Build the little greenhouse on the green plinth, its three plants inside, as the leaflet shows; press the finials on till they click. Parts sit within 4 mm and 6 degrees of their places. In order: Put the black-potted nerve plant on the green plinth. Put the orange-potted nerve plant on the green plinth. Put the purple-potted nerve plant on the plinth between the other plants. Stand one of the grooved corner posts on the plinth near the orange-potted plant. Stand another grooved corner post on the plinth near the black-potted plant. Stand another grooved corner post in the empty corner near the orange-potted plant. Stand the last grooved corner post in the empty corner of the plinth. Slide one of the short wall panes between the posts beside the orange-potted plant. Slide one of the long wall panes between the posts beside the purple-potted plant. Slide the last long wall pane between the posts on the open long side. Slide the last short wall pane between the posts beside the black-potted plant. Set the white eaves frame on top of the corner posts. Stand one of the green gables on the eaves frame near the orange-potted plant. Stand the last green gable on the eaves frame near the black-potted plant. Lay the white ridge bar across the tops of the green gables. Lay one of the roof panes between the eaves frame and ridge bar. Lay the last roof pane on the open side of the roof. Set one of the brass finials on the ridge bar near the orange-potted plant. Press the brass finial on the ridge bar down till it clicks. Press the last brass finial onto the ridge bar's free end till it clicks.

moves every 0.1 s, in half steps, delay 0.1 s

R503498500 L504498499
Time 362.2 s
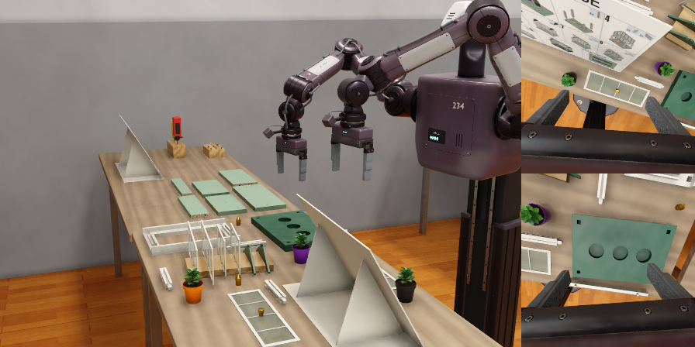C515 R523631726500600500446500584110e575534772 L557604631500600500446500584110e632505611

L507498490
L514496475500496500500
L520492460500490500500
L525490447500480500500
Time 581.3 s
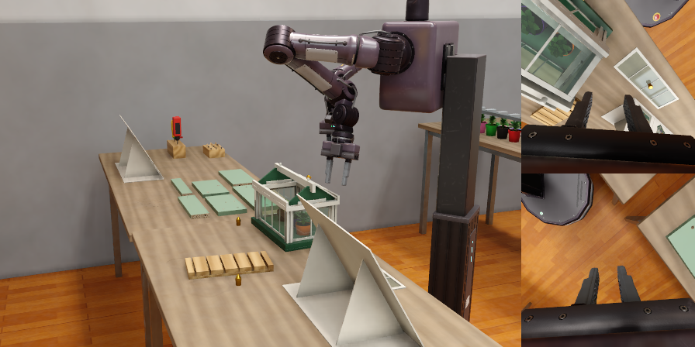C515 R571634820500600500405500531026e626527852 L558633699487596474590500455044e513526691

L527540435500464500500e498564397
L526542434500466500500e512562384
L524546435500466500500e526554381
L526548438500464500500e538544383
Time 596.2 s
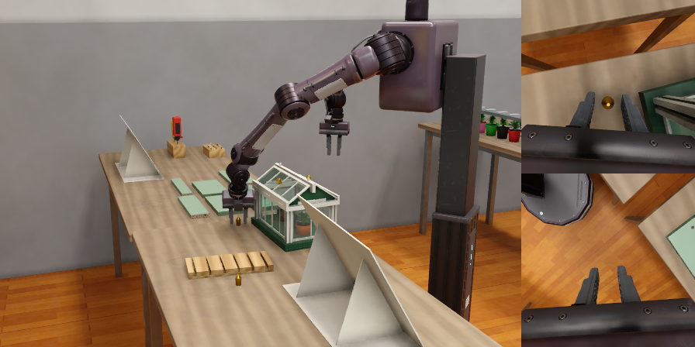C515 R571634820500600500405500531026e626527852 L478682760499593537600500505023e523564698

hold
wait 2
L503496498
L503490498
L502480499
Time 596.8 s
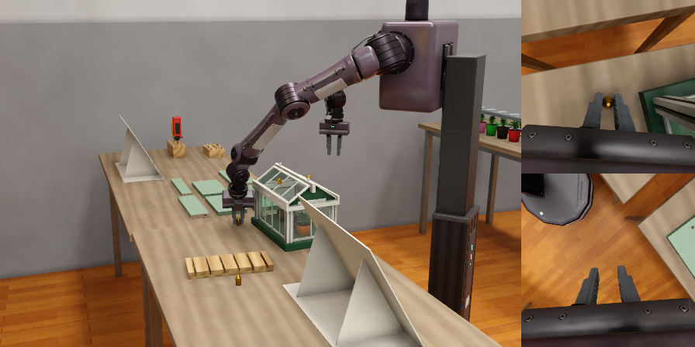C515 R571634820500600500405500531026e626527852 L478681760499593537600500505015e523563698

L503464498
L503446498
L500426497
L502412496502502499500e475436466
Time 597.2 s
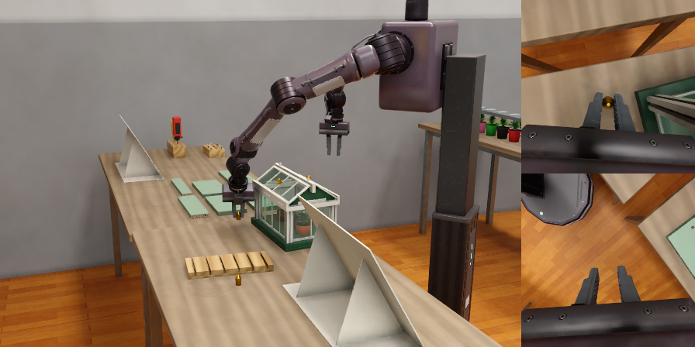C515 R571634820500600500405500531026e626527852 L478674760498593537600500505015e519558693

L508404494502508499500
L513400488500516500500
L522402476500522500500
L531408465500526500500
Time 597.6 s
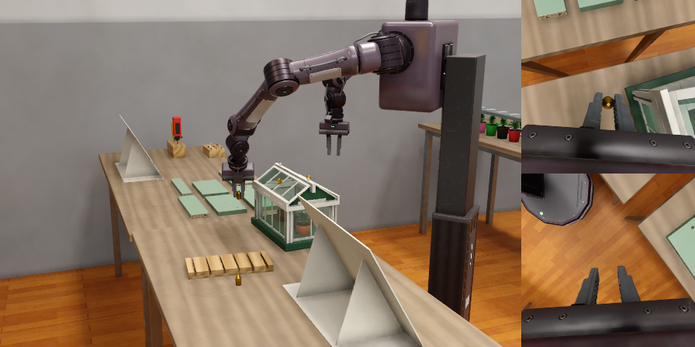C515 R571634820500600500405500531026e626527852 L479654759500593538600500499015e514543683

L542420452499526498500e501442447
L550430440499526498500e508448440
L558438434500528500500
L563448431500528500500e523480423
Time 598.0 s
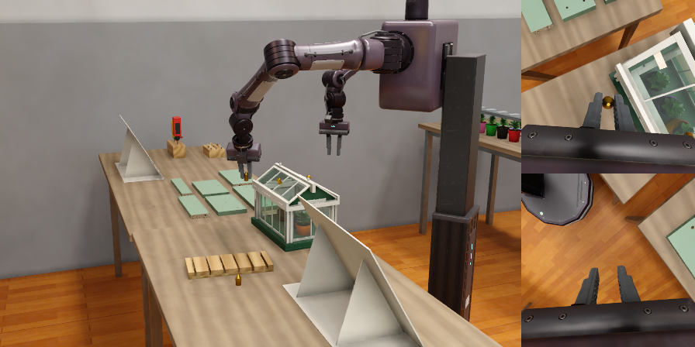C515 R571634820500600500405500531026e626527852 L488635749508593537598500479015e515529668

L565456430499528498500
L569462429499528498500
L573468431500528497500
L578474430500528497500
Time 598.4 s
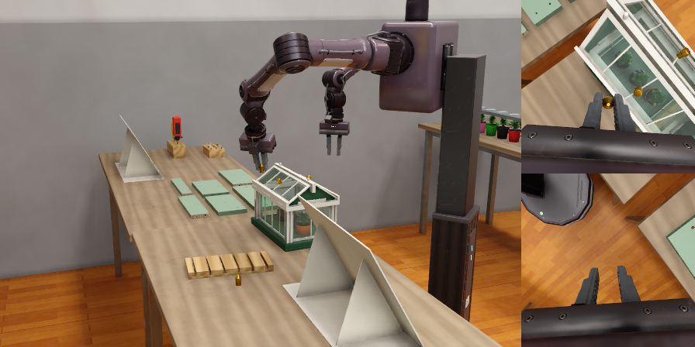C515 R571634820500600500405500531026e626527852 L502625734515593534591500459015e522525650

L580478433500526500500
L582482437500524500500
L582486447499518498500
L579492459499510498500
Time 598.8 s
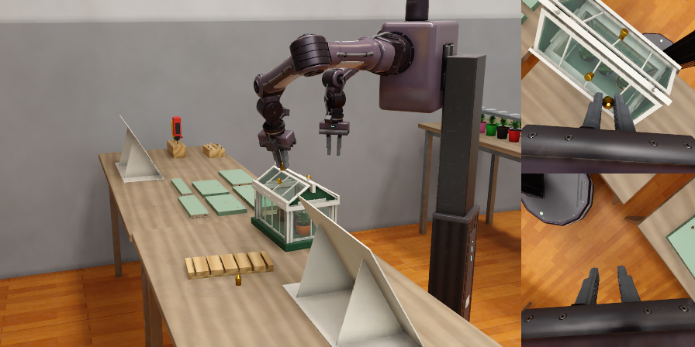C515 R571634820500600500405500531026e626527852 L519620719522593531581500442015e532526634

L569496476500506500500
L557502490
L541508502
L526514505
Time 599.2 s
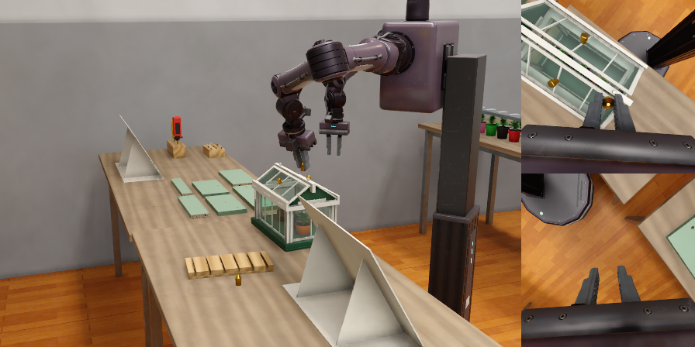C515 R571634820500600500405500531026e626527852 L535620713524593530578500438015e541530626

L512518503
L506516501
L502508499
L502502499
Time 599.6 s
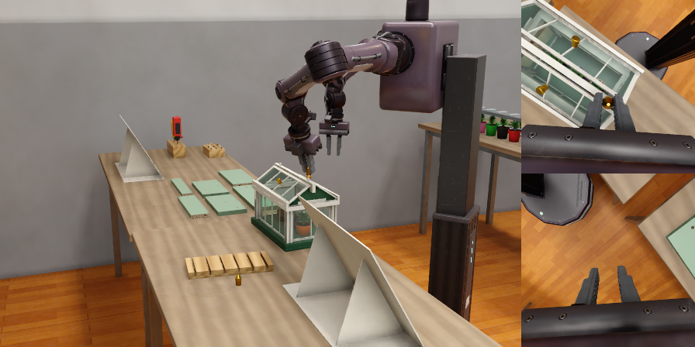C515 R570634820500600500405500531026e626527852 L537623713524593530578500438015e540530627

hold
hold
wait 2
L501498502
hold
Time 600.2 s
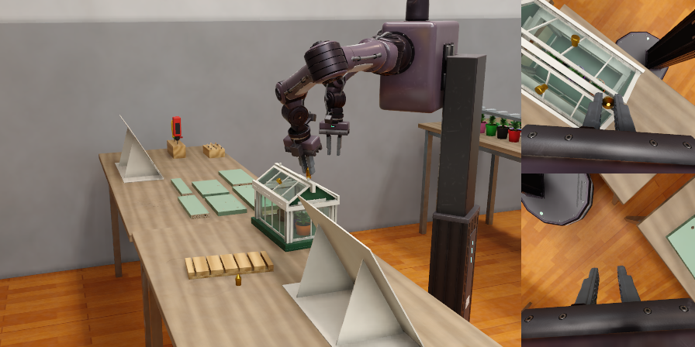C515 R570634820500600500405500531026e626527852 L537624713524593530578500438015e540530627

hold
hold
L503504500498500501500
L503510500
L503512500
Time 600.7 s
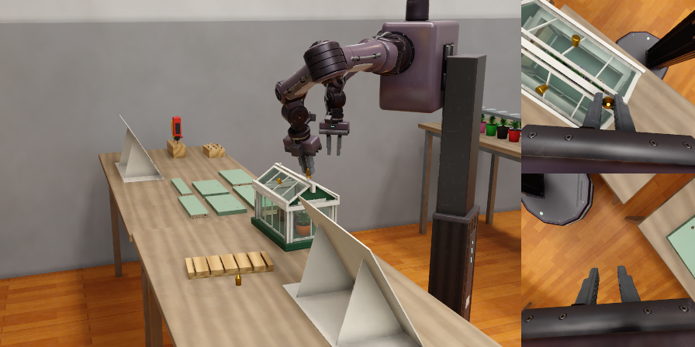C515 R571634820500600500405500531026e626527852 L537624714523593529578500438015e539530627

L502510499
L502510499
L503508500
L504504499
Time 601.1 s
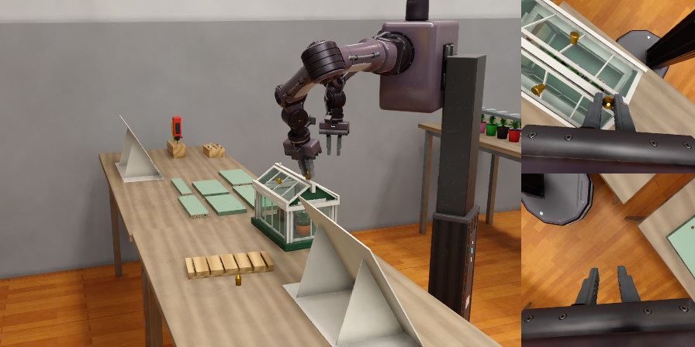C515 R570634820500600500405500531026e626527852 L537627714523593529578500438015e538530628

hold
hold
L503500500500500500516
hold
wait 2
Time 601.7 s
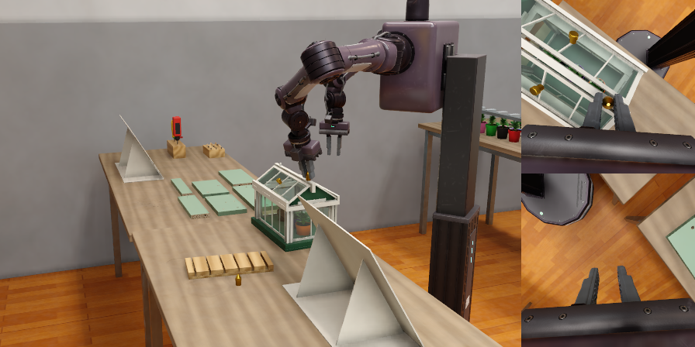C515 R571634820500600500405500531026e626527852 L537627714523593529578500438015e538530629

hold
hold
L502490499
L502474499
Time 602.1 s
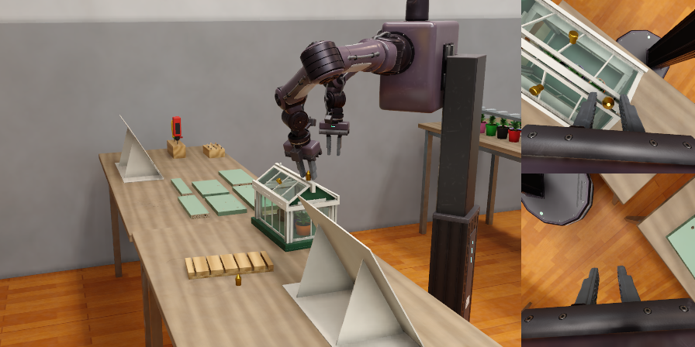C515 R570634820500600500405500531026e626527852 L537627714523593529578500438031e538530628

L503458500500500503500
L503448500495498504500
L502444499490494507490
L500444497482488513500
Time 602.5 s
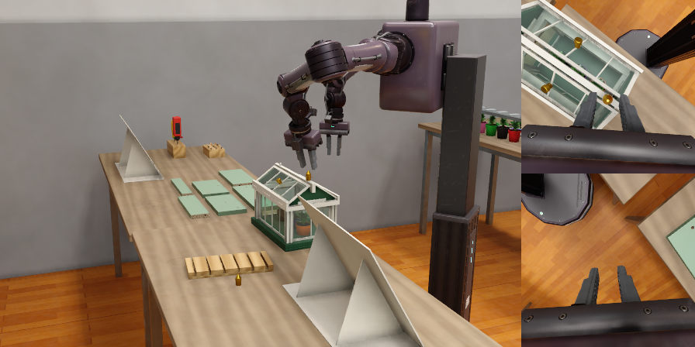C515 R571634820500600500405500531026e626527852 L537618714521594527579500439031e540529627

L500450497478486514479
L500456500478488514500
L501474502481488511488
L504500502483490510500
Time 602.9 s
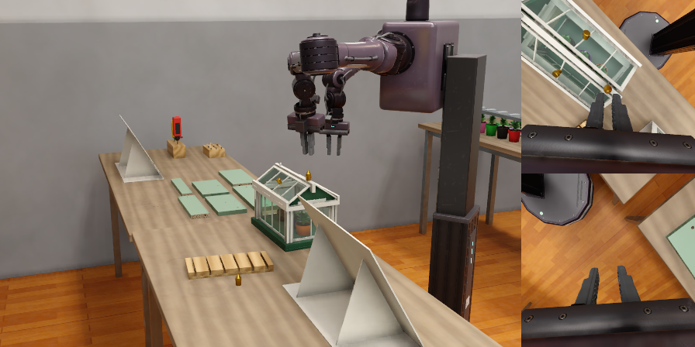C515 R571634820500600500405500531026e626527852 L536607713507599512585500448000e533525633

L504520499484492509500
L503530498484490509500
L500532497488492507500
L502530499492496503500
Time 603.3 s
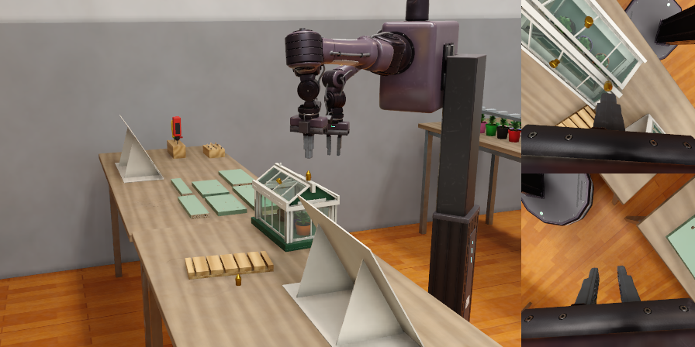C515 R571634820500600500405500531026e626527852 L536613713500600501589500454000e525523643

L503522498
hold
hold
hold
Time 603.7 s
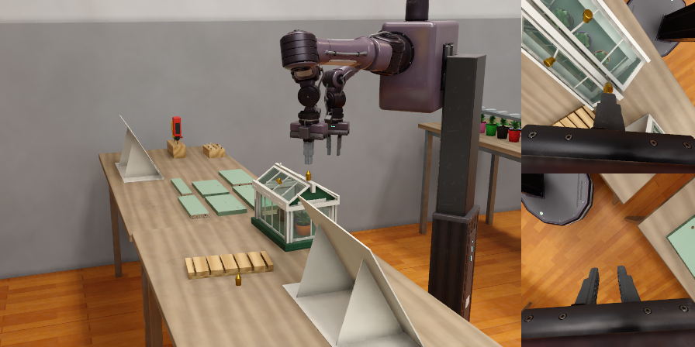C515 R571634820500600500405500531026e626527852 L536616713500600500589500454000e524524645

hold
L503510500
L503520500
L502522499
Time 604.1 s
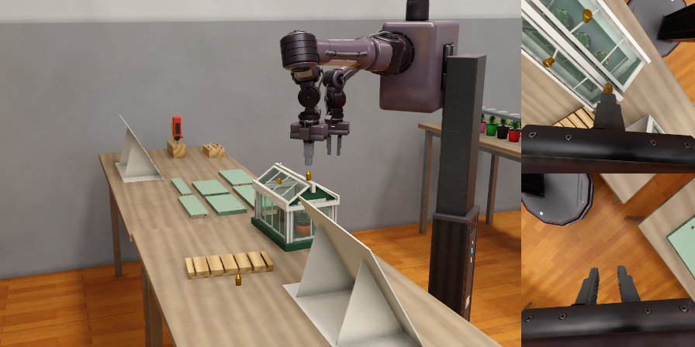C515 R571634820500600500405500531026e626527852 L537618713500600500589500454000e524524645

L502520499
L503516498
L503514498
L502512499
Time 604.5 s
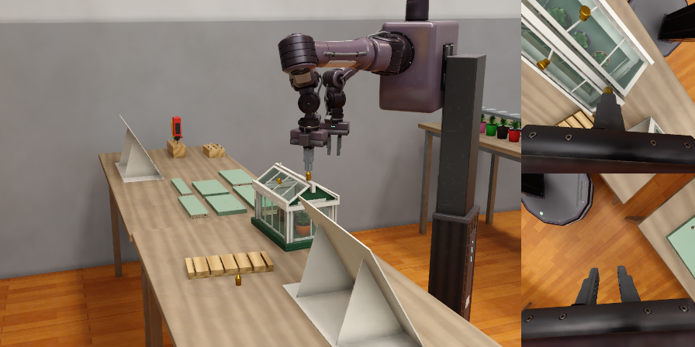C515 R571634820500600500405500531026e626527852 L536622713500600500589500454000e523526646

L502518499e492502513
L502522499e492502513
L502526496
L502526496
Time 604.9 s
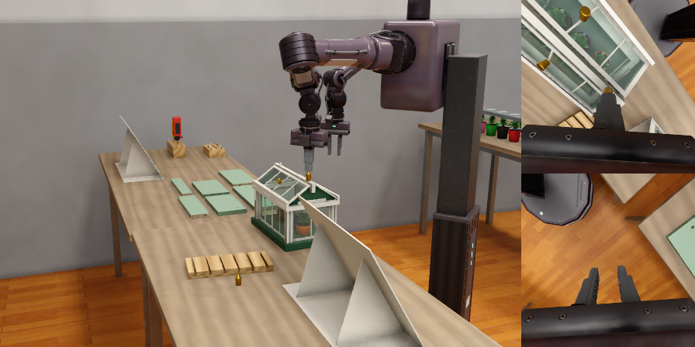C515 R571634820500600500405500531026e625527852 L537622713499600500589501454000e523525647

L502528496
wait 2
L502520496
L502512496
L502502496
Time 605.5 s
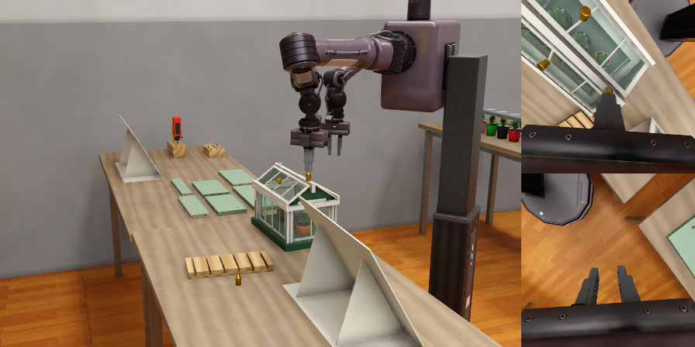C515 R571634820500600500405500531026e625527852 L536622713499600500589501454000e523525647

L503494498
L503490498
L506486498500500500530
hold
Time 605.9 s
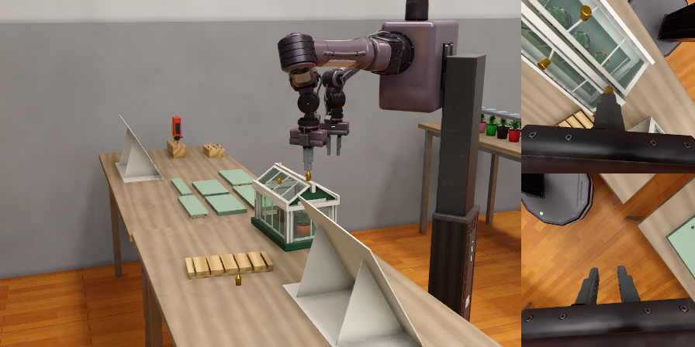C515 R570634820500600500405500531026e626527852 L536621713500600500589500454000e523525646

L503496500
hold
hold
hold
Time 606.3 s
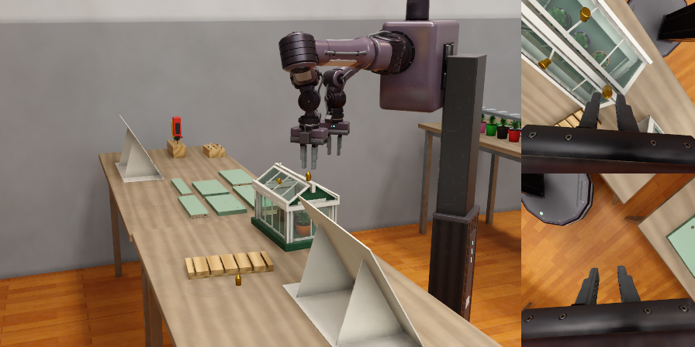C515 R571634820500600500405500531026e626527852 L537620713500600500589500454029e523525646

L503500498
L503508498
L503516498
L502520499
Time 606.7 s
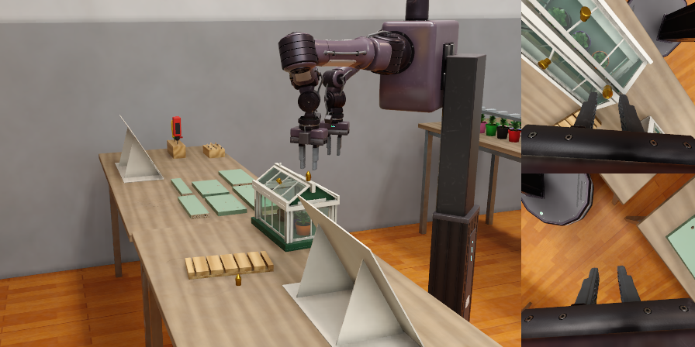C515 R571634820500600500405500531026e626527852 L537621713500600500589499454030e523525646

L501522502
L503522500
L503520498
L502516499
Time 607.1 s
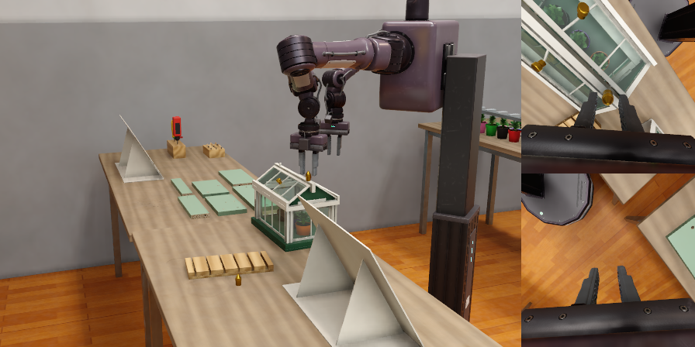C515 R570634820500600500405500531026e626527852 L536626713500600499589499454030e523527648

L502510499
hold
hold
L503498500501500502470
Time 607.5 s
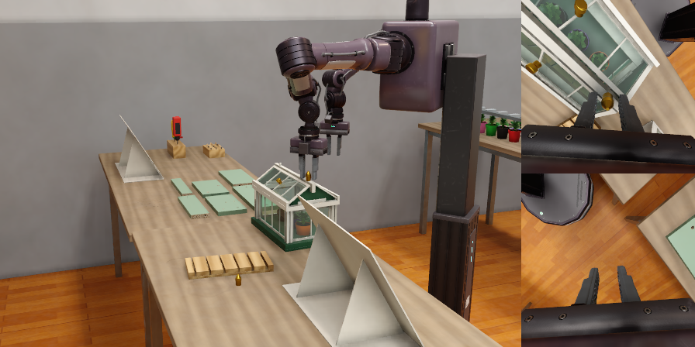C515 R571634820500600500405500531026e626527852 L536629713500600499589499454030e522528648

hold
L502500499500500500500
L502500499
hold
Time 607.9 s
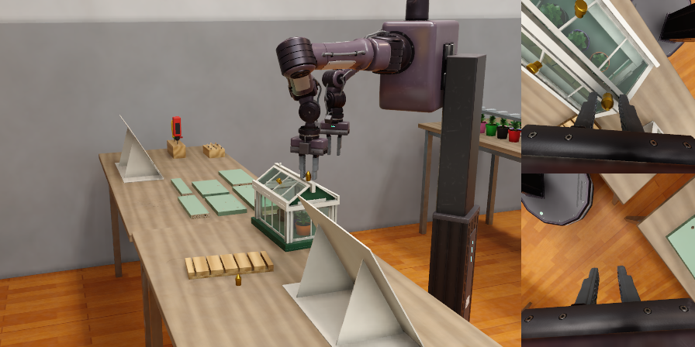C515 R571634820500600500405500531026e626527852 L536629713500600500589500454030e522528648

hold
hold
hold
hold
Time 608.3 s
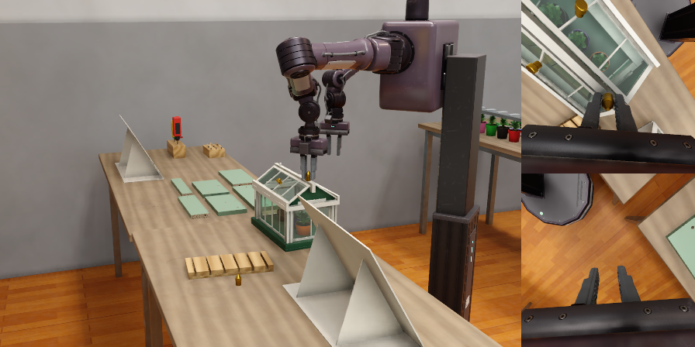C515 R571634820500600500405500531026e626527852 L536629713500600500589500454017e522528648

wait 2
L502498499
L502496499
L503494500
L503494500
hold
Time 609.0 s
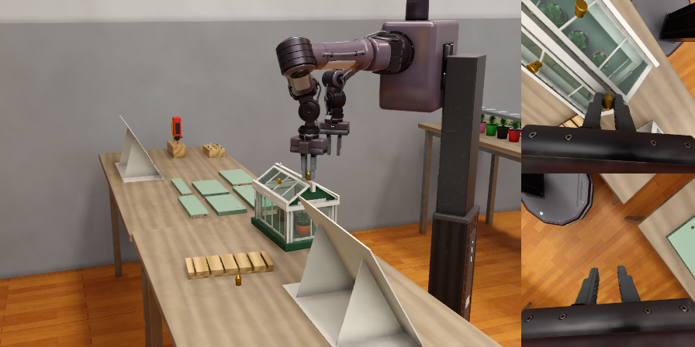C515 R571634820500600500405500531026e626527852 L537628713500600500589500454016e522528648

hold
hold
L502502499
L502504499500500500516
hold
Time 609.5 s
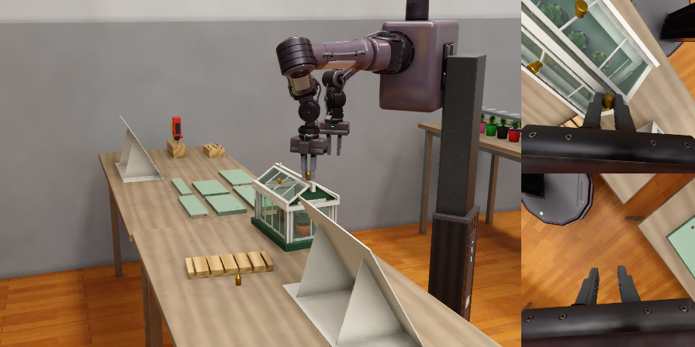C515 R571634820500600500405500531026e626527852 L536628713500600500589500454016e522528648

L503500498
hold
hold
hold
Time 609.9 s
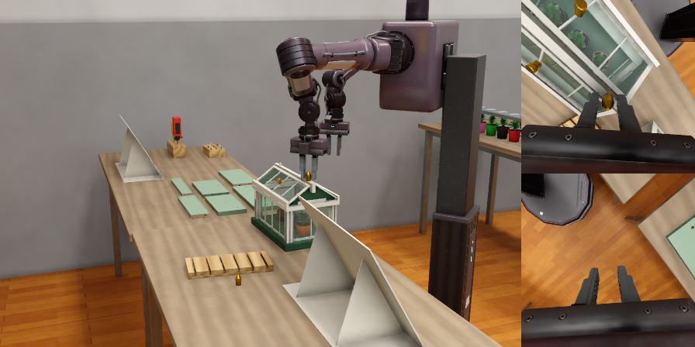C515 R571634820500600500405500531026e626527852 L536629713500600500589500454032e523528648

L502496499
L501480502
L501462502e502482499
L500454497e506478491
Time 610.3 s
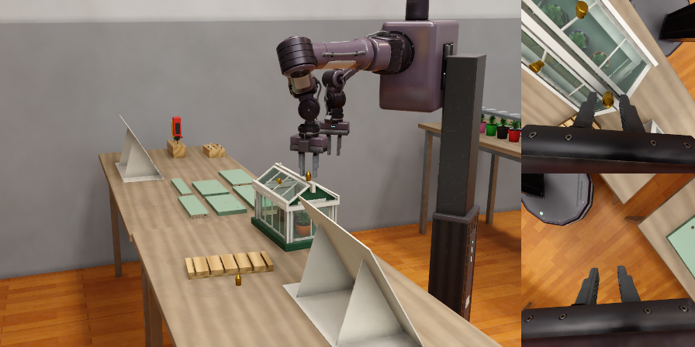C515 R570634820500600500405500531026e626527852 L536626713500600500589500454032e523528647

L500456493500500500505e509482486
L486470478500498500500
L469486458500496500509
L452504438500490500500
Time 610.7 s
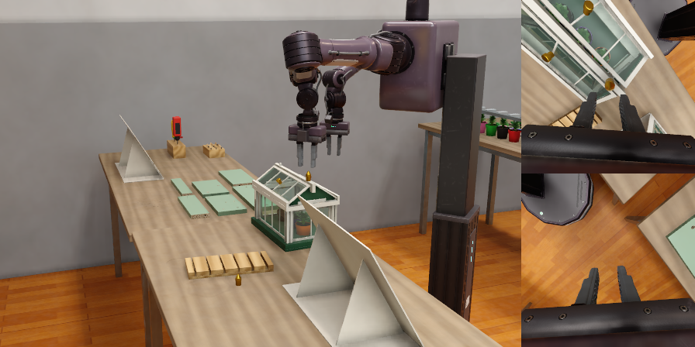C515 R571634820500600500405500531026e626527852 L534618710500600500589500455037e526524642

L444518424500486500505
L443532420500484500500
L445540419498482501500
L445546419498482501500
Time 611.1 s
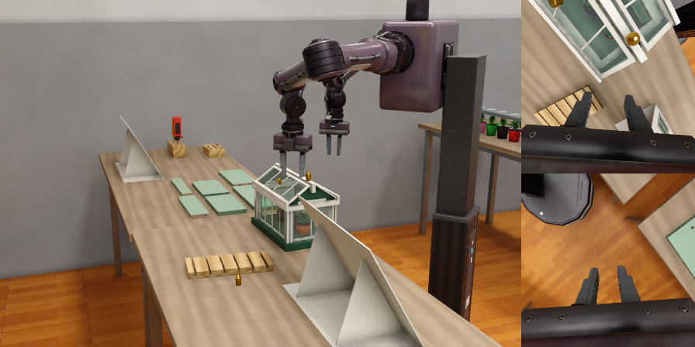C515 R571634820500600500405500531026e626527852 L521623693501600500594499465046e538529628

L446550423500482500500
L450552425500482503500
L450554425500480503500
L451554424500480500500
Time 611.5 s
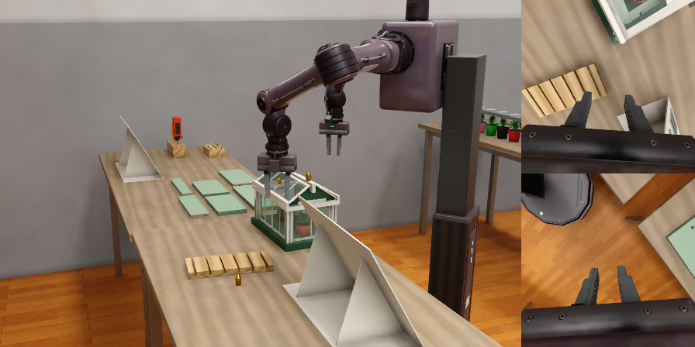C515 R570634820500600500405500531026e626527852 L509635676500600500598500479046e546531622

L451556424500482500500
L453556426500482503500
L451556427500482503500
L453556426498482501500
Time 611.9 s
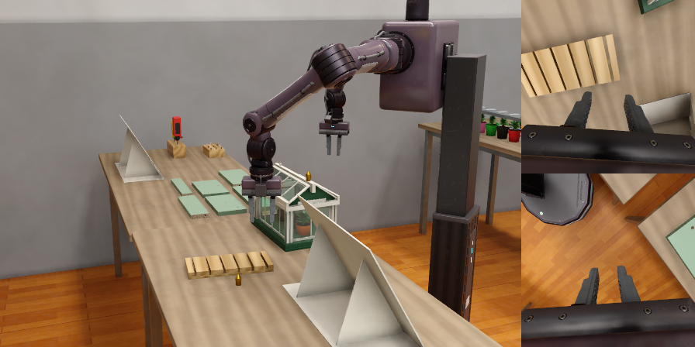C515 R570634820500600500405500531026e626527852 L497648659500600500600500493046e544532623

L453556426500484500500
L456552430501488502500
L458548436500494503500
L466542448e471536534
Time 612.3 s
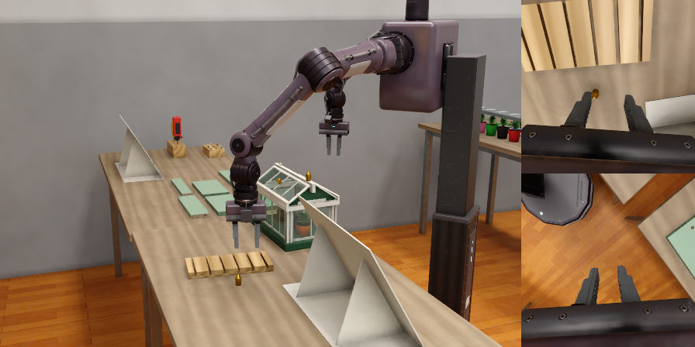C515 R570634820500600500405500531026e626527852 L485662641500600500600500504046e535536632

L477536462e479540528
L489532478
L498524494
L503512500
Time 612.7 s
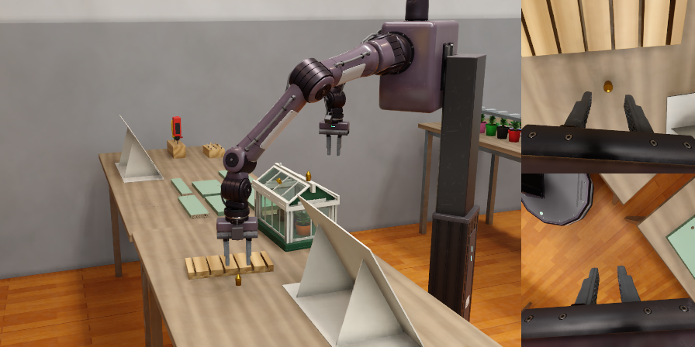C515 R570634820500600500405500531026e626527852 L481670636500600500600500504046e532542636

hold
hold
hold
L502498499500498500500
L503506500
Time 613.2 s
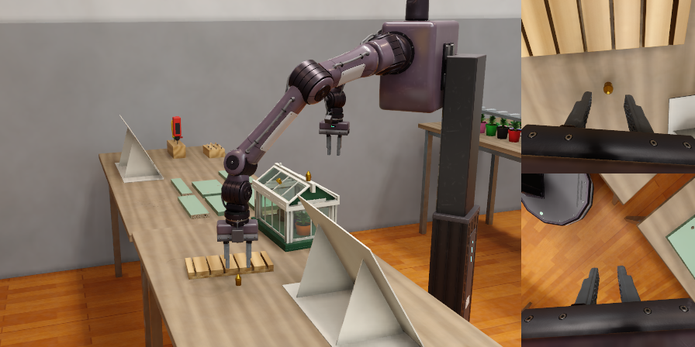C515 R570634820500600500405500531026e626527852 L481671636500600500600500504046e531543637

L502520503
L502528503
L503530500
L503526500
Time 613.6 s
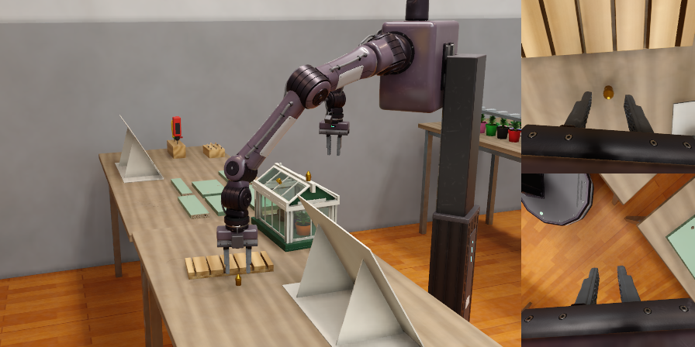C515 R570634820500600500405500531026e626527852 L481676636500600500600500505046e530546640

L503524500
L503522500
L503518500
L504510502
